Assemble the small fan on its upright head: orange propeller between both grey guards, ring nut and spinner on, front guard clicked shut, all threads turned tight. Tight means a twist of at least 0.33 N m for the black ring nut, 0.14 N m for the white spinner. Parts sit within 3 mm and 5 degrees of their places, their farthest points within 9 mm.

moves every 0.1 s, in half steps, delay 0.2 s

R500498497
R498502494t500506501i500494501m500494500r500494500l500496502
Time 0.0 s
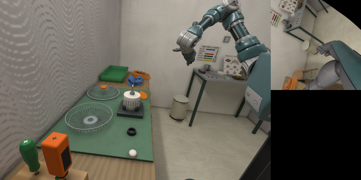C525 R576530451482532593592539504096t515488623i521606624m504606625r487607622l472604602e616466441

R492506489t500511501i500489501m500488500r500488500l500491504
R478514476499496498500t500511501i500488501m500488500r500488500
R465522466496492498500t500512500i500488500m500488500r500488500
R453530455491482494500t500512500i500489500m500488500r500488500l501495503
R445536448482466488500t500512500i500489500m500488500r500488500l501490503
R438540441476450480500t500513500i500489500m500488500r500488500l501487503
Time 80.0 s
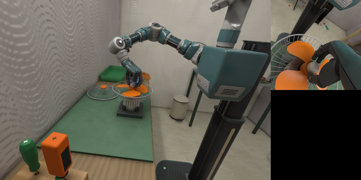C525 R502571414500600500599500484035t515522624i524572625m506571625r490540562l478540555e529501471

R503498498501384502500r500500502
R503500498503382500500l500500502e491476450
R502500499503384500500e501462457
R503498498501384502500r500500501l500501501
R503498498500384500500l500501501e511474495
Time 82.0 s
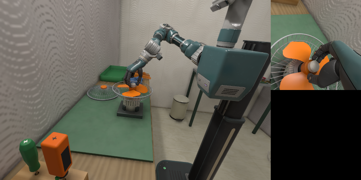C525 R502571414500600501416501445035t515521624i524572625m506571625r490540566l478539560e554500500

R500500497500480500500
hold
hold
hold
R502500499500502500500t500505500i500496500m500496500
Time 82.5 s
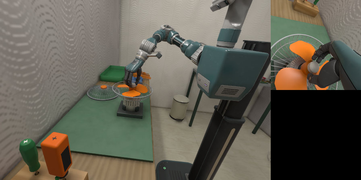C525 R502571414500600500429500430035t515521624i524572625m506571625r490540566l478539560e556500502

R502500499500504500500i500495500m500495500
R502500499500510500500t500505500m500495500
R503500498500520500500t500504500i500496500m500496500
R502500496500544500500t500509498i499496499m500496499r500500499l501500499e489510495
R502500496502568499500t502521493i499490497m500490496r500500497l501500497e473514487
R503500498500594500500t503528490i498487496m499486494e452514468
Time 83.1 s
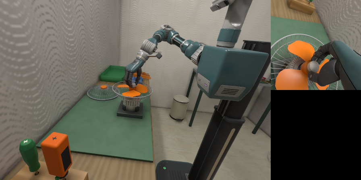C525 R502571414500600500419500441024t515527624i524566625m506567626r490540566l479539559e555500501

R500498497500610500500t503523492i499489497m499488495r500500497
R500498497500620500500t502521493i498489497m499487495r500500497l500500498
R500498497500622500500t501519494i499490497m500489496l501500498
R502500499500622500500t501517495i499492498m500491497r500500497l501501498e430466393
R502500499500620500500t501514496i499493499m500493498r500500497l500501498
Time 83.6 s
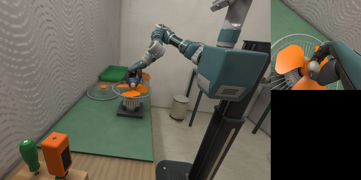C525 R502571414500600499404501529021t516529624i524565625m506565625r490540562l479539556e539499486

R502500499502620499500t501512497i499495499m500494498l500500498e453470398
R503500500500622497500t501510497i499496499r500501497l500500498e466470406
R504500499502622499500t500508498i499497499m500495498l500501498e477470418
R504500499500620500500t500506498i499498499m500496499e486476429
R504500499500620500500r499501499
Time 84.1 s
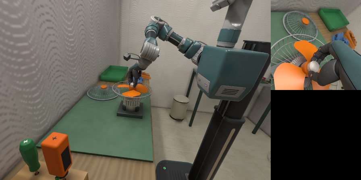C525 R502571414500600500476500597022t516528624i524565625m507566625r491541558l479540552e529491462

R504500499499620498500t500509498i500497499l500501499e487512475
R503500498499620498500t500512497i500495499m499494498r499501499
R503500498499620498500t500515496i499494498m499493497r500501499
R504500499500620500500t501516496
R504500499498618501500t500515496r500501499
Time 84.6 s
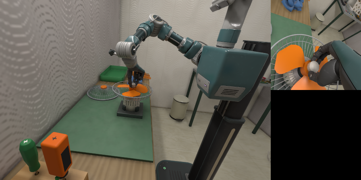C525 R501571414500600500572500570022t516528624i524565625m506565625r490542556l478542551e526493456

R503500498498618501500i499495499
R503498498497620500500t501516496
R503498498499620498500
R503500498500620500500
R503500498500620500500t501514496m500494498
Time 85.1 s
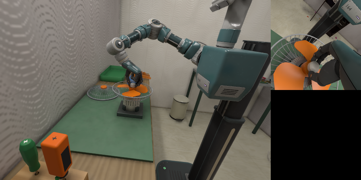C525 R501571415500600500597500474021t515528624i523564625m506565625r490543556l478542551e530497470

R503498498498616501500t501512497e560506590
R503498498498598501500i500496499
R502498499498574501500t501511497m500495498
R502498496500542500500
Rt501510497i499497499
